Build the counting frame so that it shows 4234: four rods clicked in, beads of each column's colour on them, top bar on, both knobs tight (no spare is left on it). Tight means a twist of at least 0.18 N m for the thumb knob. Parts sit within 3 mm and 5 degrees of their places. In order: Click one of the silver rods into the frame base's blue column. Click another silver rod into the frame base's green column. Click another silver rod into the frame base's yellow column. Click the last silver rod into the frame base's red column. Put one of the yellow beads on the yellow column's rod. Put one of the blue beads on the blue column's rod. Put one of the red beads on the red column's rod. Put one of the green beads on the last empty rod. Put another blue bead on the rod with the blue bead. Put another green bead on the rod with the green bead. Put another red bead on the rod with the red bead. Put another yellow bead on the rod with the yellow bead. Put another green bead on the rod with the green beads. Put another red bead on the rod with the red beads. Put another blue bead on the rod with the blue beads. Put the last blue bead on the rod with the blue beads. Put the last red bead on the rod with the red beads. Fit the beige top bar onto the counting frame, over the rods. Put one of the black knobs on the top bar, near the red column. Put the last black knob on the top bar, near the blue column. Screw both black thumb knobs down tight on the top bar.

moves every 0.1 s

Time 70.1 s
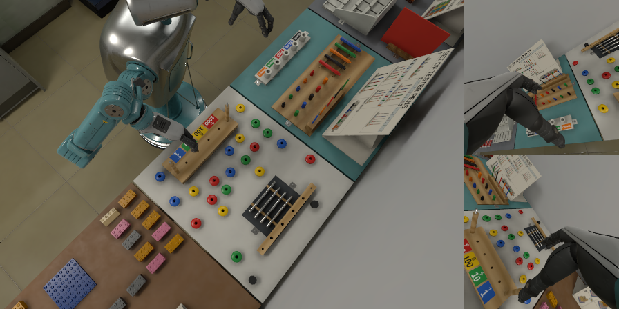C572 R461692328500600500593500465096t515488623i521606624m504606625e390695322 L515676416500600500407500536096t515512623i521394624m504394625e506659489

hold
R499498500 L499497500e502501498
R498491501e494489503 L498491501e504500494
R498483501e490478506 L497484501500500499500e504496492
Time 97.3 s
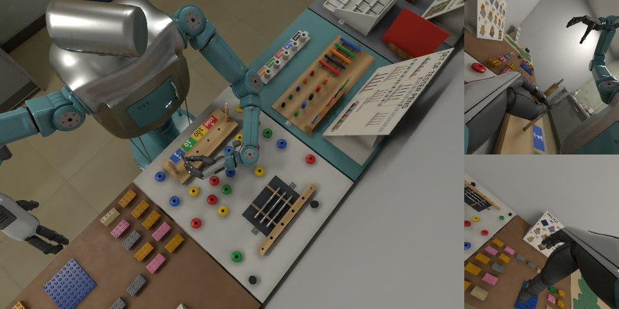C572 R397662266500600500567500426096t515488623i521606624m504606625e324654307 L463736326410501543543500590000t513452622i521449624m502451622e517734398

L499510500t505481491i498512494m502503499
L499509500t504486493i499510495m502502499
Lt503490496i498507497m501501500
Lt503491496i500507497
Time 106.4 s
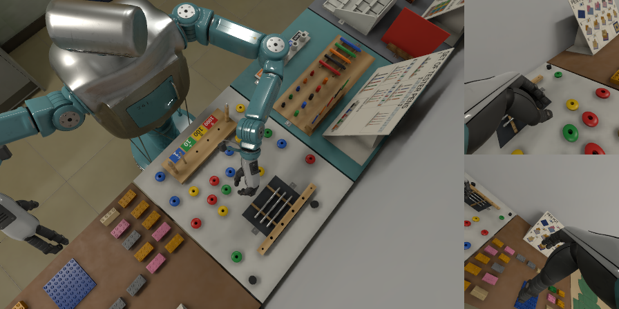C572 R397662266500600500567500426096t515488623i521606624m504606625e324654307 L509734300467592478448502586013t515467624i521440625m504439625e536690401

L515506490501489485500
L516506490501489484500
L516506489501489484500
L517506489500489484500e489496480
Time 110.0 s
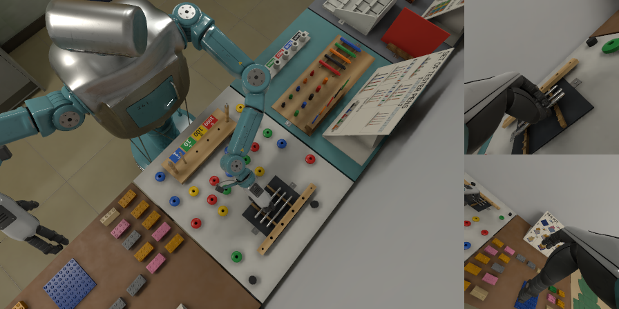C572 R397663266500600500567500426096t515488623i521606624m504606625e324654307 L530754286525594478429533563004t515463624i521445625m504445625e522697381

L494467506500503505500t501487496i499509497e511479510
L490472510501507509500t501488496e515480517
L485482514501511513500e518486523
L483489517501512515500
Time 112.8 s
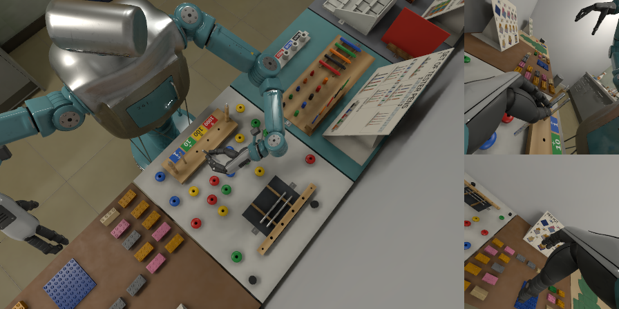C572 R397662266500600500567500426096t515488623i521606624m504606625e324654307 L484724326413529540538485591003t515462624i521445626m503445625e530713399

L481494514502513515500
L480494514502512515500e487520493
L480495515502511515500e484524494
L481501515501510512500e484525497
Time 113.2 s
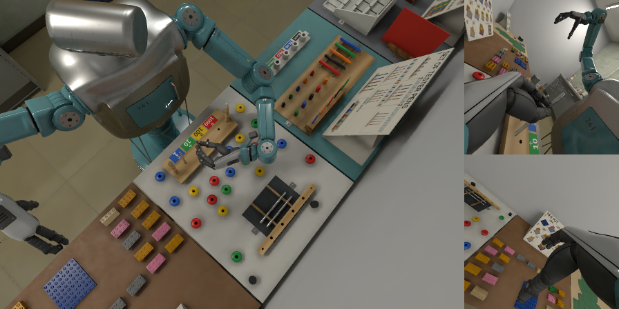C572 R397663266500600500567500426096t515488623i521606624m504606625e324654307 L476721333418510556556494583003t515462624i521445626m503445625e525721397

L483508513501508509500
L488513509501504505500
L493513506500502502500t501488496i499509496m501505497
L497508503
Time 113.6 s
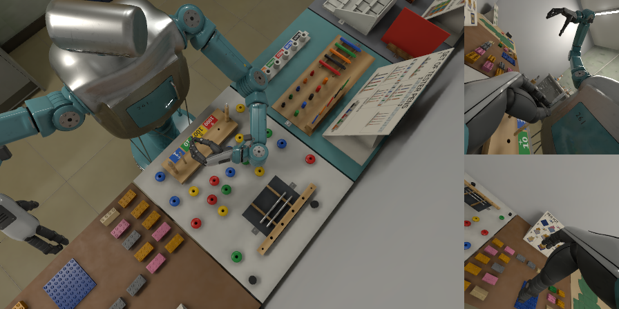C572 R397662266500600500567500426096t515488623i521606624m504606625e324654307 L470725338423500564564500577003t515463624i521445626m504445625e521728397

L499503501500500500500
hold
L500500500
hold
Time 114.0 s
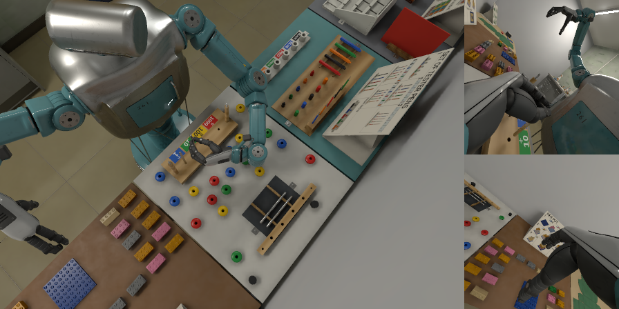C572 R397662266500600500567500426096t515488623i521606624m504606625e324654307 L470725338423500564564500577003t515463624i520445625m504445625e521728397

L501504499500500501500
L501508499501500502500
L501509500501500502500
L501508500
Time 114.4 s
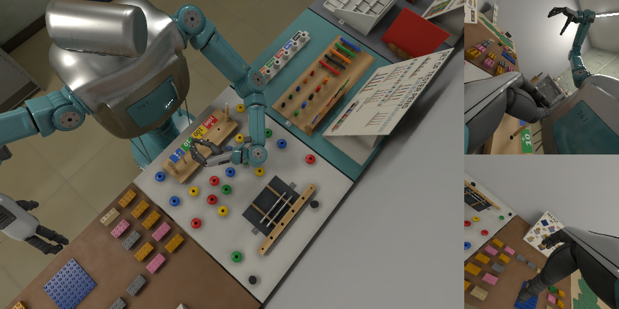C572 R397662266500600500567500426096t515488623i521606624m504606625e324654307 L470728338423498564564501577003t515463624i520445625m504445625e520729397

hold
hold
hold
L500501500
L500502500
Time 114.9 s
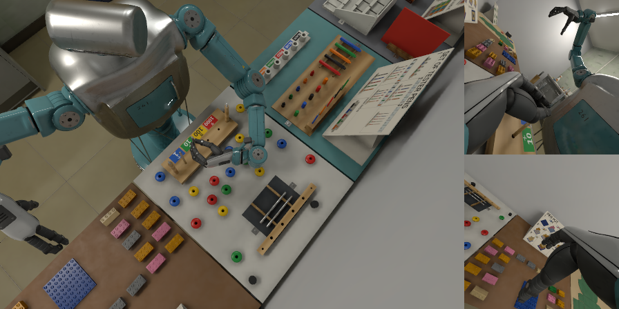C572 R397662266500600500567500426096t515488623i521606624m504606625e324654307 L470729338423498564564501577003t515463624i520445625m504445625e519730397

hold
L500502500
L500502500
L500502500
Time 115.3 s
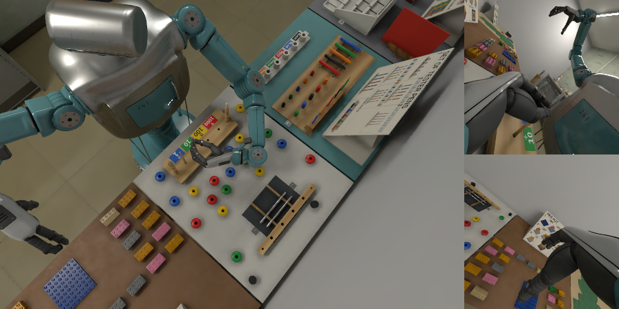C572 R397662266500600500567500426096t515488623i521606624m504606625e324654307 L470730338423498564564501577003t515463624i520445625m504445625e519730397

L500502500
L500502500
hold
hold
hold
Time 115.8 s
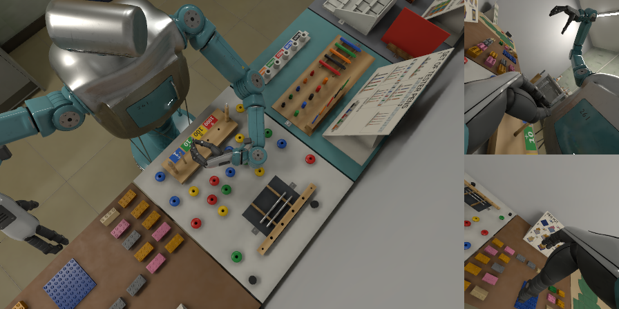C572 R397662266500600500567500426096t515488623i521606624m504606625e324654307 L470731338423498564564501577003t515463624i520445625m504445625e519730397

L500503500t502478492i499515494m500507497
L500506500t504466483i499523488m501511494
L500508500t505463480i499526486m501513493
L500509500t505463480m501514493
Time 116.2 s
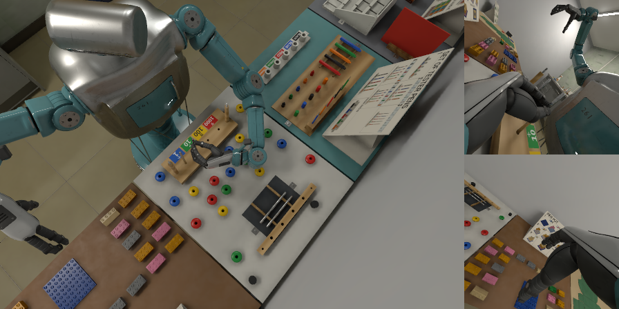C572 R397662266500600500567500426096t515488623i521606624m504606625e324654307 L470733338423498564564501577001t515461624i521446625m506445625e518731397

L499511500i499526486
L499512500
L500510500500500500500
L500506501t504469481i499521488m498509495
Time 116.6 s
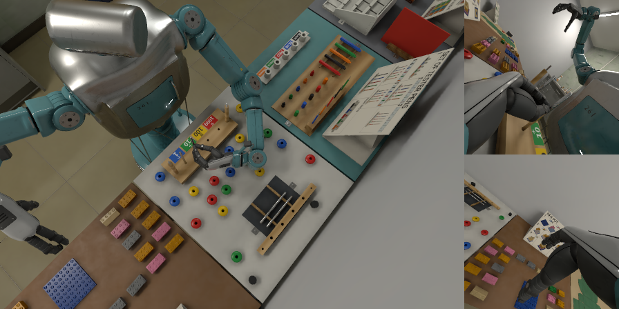C572 R397663266500600500567500426096t515488623i521606624m504606625e324654307 L470737338423497564564501577000t515456622i521449624m507450623e517732396

Lt504473485i499518490m498506497
Lt504478489i499515493m498504498
Lt503483492i499513495m499503499
Lt502488495i499510496m500501500
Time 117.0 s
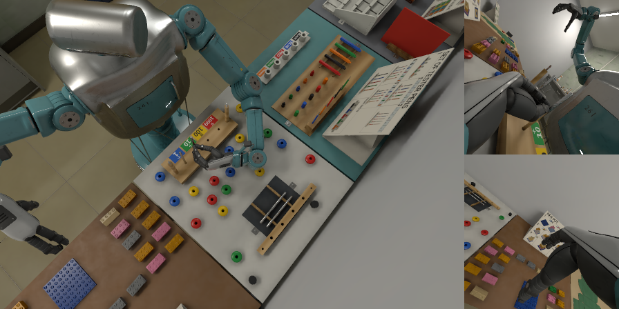C572 R397663266500600500567500426096t515488623i521606624m504606625e324654307 L471737338423497563563501577000t515455622i521448625m504450623e517732396

Lt502491496i499508496
Lt501497498i501502498m500496501
Lt500511501i501491500m500488501
Lt500520502i500483501m500486501
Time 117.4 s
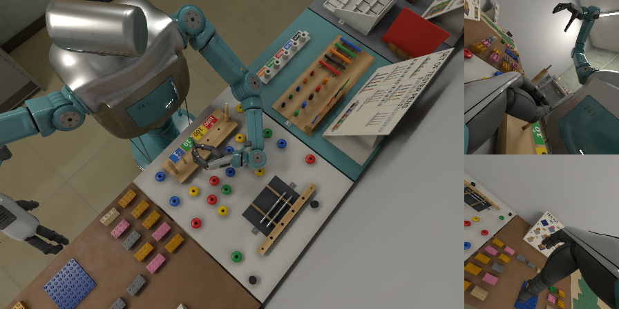C572 R397663266500600500567500426096t515488623i521606624m504606625e324654307 L470737338423497564564501577001t515459622i521443624m504442624e517732396

Lt500522503i500484501m500484502
Lt500517502m500490501
Lt500506501
Lt500501500
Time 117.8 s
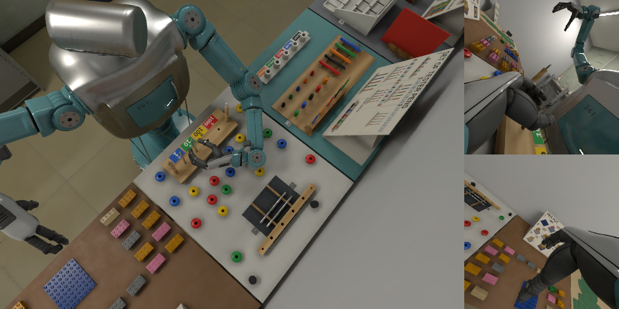C572 R396662266500600500567500426096t515488623i521606624m504606625e324654307 L470737338423498564564501577033t515478625i521430625m504430625e517732396

Lt500499500
Lt500499500
hold
hold
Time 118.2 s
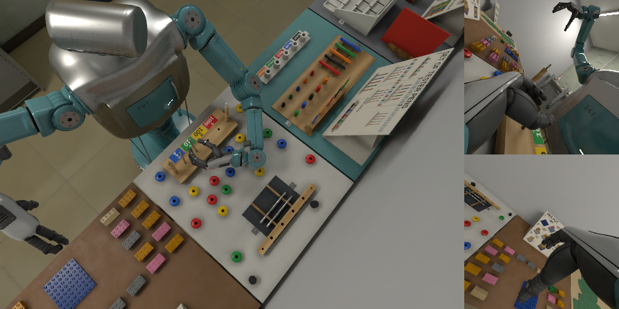C572 R397662266500600500567500426096t515488623i521606624m504606625e324654307 L470737338423498564564501577033t515477625i521430625m504430625e517732396

hold
L499498500500500498500
L498496500500500496500
L497495500499500495500
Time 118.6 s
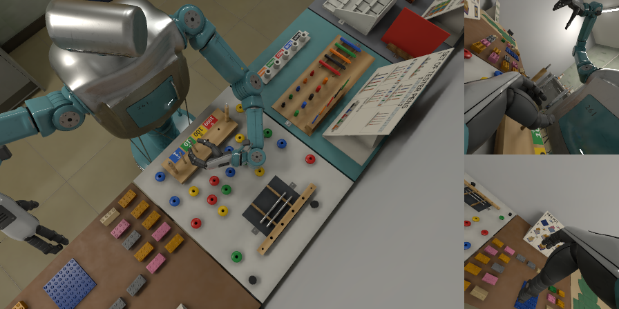C572 R397662266500600500567500426096t515488623i521606624m504606625e324654307 L470736338423500564564499577033t515477625i521430625m504430625e517732397

L496494500499500495500
L497494500500500496500
L498496500500500497500
L499498500500500498500
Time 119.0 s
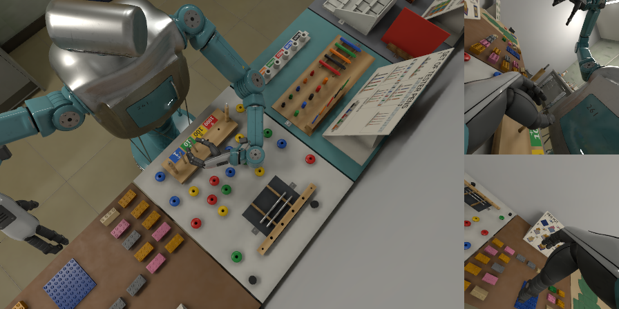C572 R397662266500600500567500426096t515488623i521606624m504606625e324654307 L468734338423505564564496577033t515477625i521430625m504430625e519730397

hold
hold
Lt500496500i500503500m500503500
Lt500494500i500505500m500505500
Lt500494500i500505500
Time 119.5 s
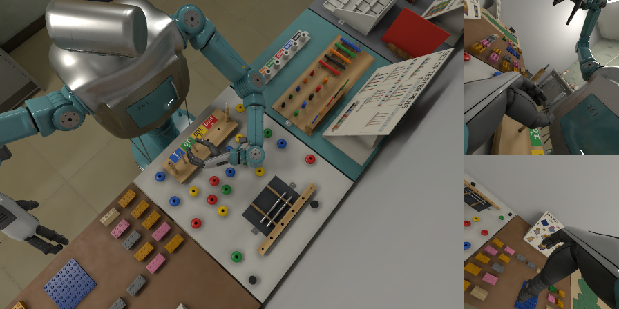C572 R397662266500600500567500426096t515488623i521606624m504606625e324654307 L468734338423505564564495577027t515474625i521432625m504432625e519730397

Lt500494500i500505500m500505500
Lt500495500i500505500m500505500
Lt500495500i500505500m500505500
Lt500495500i500505500m500505500
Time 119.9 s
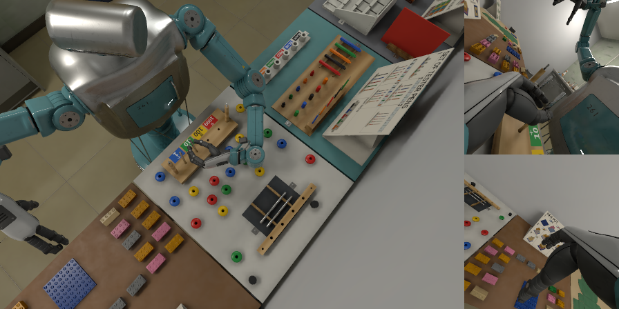C572 R397662266500600500567500426096t515488623i521606624m504606625e324654307 L468734338423505564564496577015t516468625i521438625m504438625e519730397

Lt499495500i500505500m500505500
Lt499495500i500505500m500505500
Lt500494500i500506500m500505500
Lt500499500i500506500m500505500
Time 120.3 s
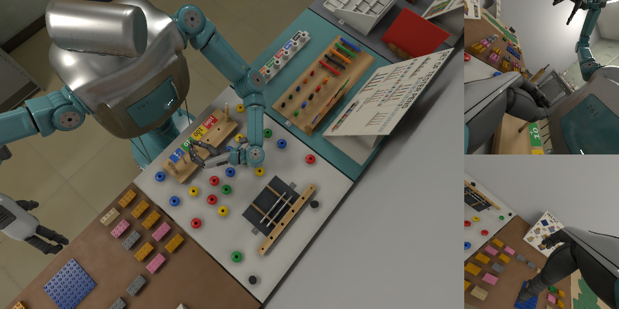C572 R397662266500600500567500426096t515488623i521606624m504606625e324654307 L468734338423505564564496577005t515464625i521443626m504443626e519730397

Lt500495498i500503499m500501499
Lt501489496i499505497m500502498
Lt502483494i499506497m500502498
Li499507497m500504498
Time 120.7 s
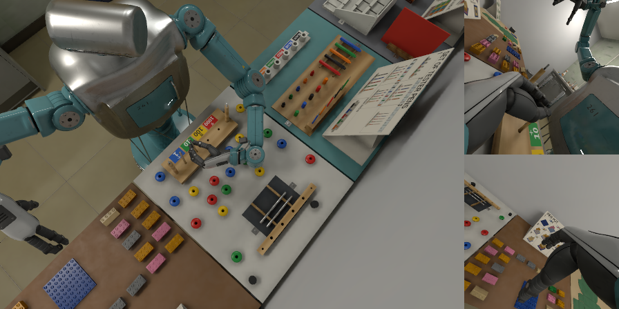C572 R397662266500600500567500426096t515488623i521606624m504606625e324654307 L468734338423505564564496577004t515462625i521444626m504444625e519730397

L501500500500500501500t501486495i500509497m500505498
L502500500500500502500
L502500500500500503500
L503500500500500504500
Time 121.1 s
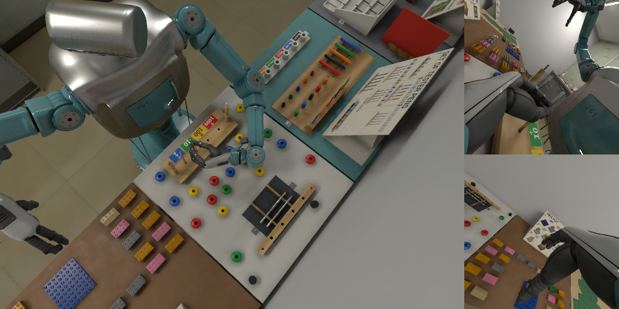C572 R397662266500600500567500426096t515488623i521606624m504606625e324654307 L469734338423503564564497577003t515462624i522444626m504444625e519730397

L503500500500500504500
L502501500500500503500
hold
L501500500
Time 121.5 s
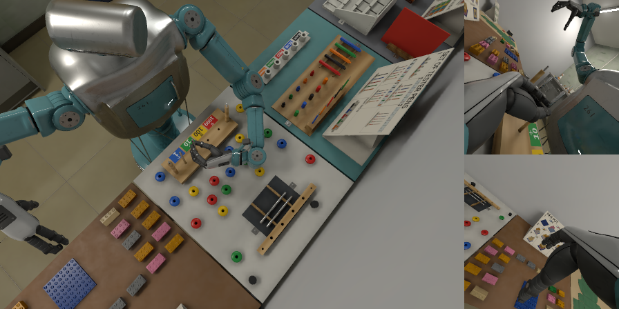C572 R397662266500600500567500426096t515488623i521606624m504606625e324654307 L470734338423500564564500577003t515462624i522444626m504444625e518731397

hold
hold
L500501500t501484494i499511495m500506497
L499503500t502478491i498515493m500508496
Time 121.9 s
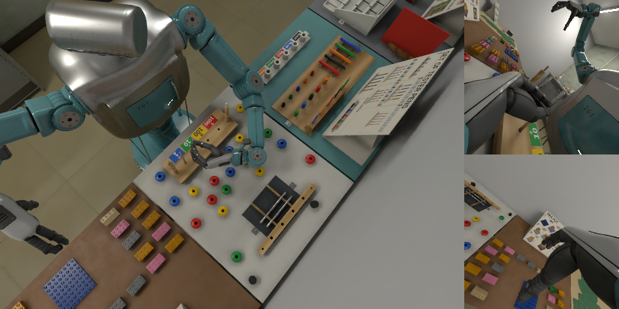C572 R397662266500600500567500426096t515488623i521606624m504606625e324654307 L470734338423500564564500577003t515462624i522445625m504444625e518731397

L499505500t502477490i498515493
L500507500
L500507500
hold
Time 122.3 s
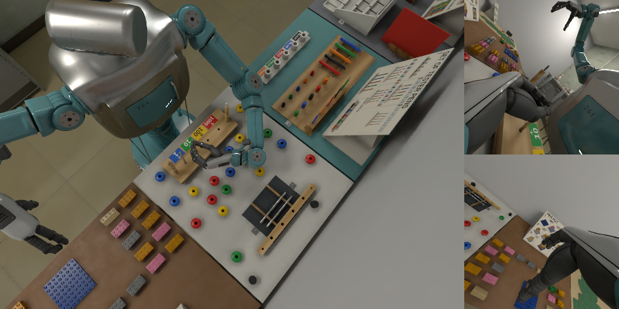C572 R396662266500600500567500426096t515488623i521606624m504606625e324654307 L470735338423500564564501577002t517461624i520444625m504444625e517732396

hold
hold
L501503501t498483493i500512495m501506497
L501501501t497488496i500509497m501505498
L500500500t497491497i500507498m501504499
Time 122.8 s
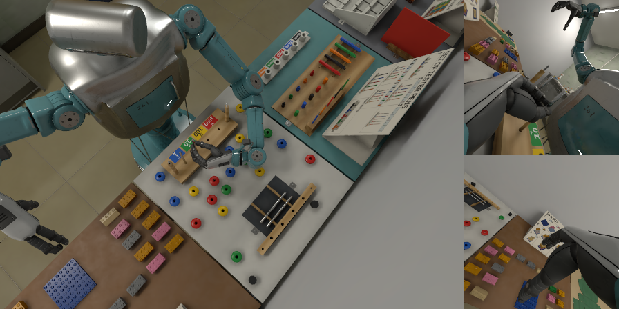C572 R396663266500600500567500426096t515488623i521606624m504606625e324654307 L470735338423500564564500577003t516461624i521444625m504444625e518732397

L500500500t497492498i500506498m500503499
L500499500t497493498i500505498
L499497501t498494498i500504499m500502499e504496501
L499495501t498494498i500503499
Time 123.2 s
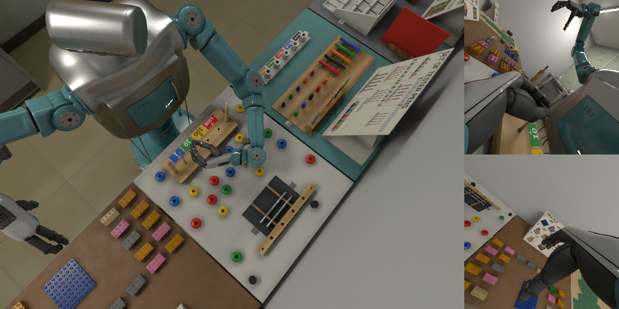C572 R397662266500600500567500426096t515488623i521606624m504606625e324654307 L470734338423500564564500577004t515463625i521444625m504444625e518731397

L499494501t499495498
L500496500
Li500503499
Lt499495499i500502499
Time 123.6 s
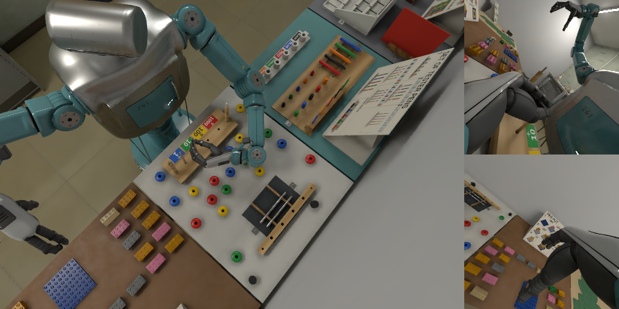C572 R397662266500600500567500426096t515488623i521606624m504606625e324654307 L470733339423500564564500577004t515463625i521444625m504444625e519730397

hold
Lt500494498i499503499
Lt500490497i499506498m500503498
L500499500t501485495i499509497m500505498
